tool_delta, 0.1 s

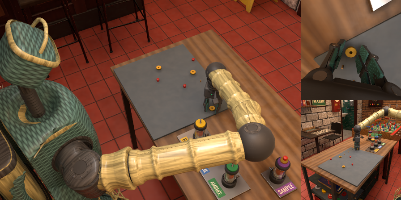R 202 1249 1009, 0 100 0, -94 0 34, 39. Base. Camera 2124, -6 76 65, 100 7 0

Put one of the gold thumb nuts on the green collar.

R500500500500500500474 B500500500
